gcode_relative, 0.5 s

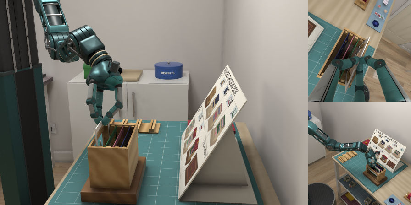R 599 -408 190, 18 -50 -85, -95 -32 -1, 0, tips 0 -9 151, 5 3 151, -5 3 150. Camera 1097 -1142 503, -41 87 -29, 91 42 -1

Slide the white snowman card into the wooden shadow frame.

G91 G1 X0.0 Y-0.5 Z-16.5 A0.0 B0.0 C0.0 S46.3
M100 (middle) 0.0 -1.0 0.0
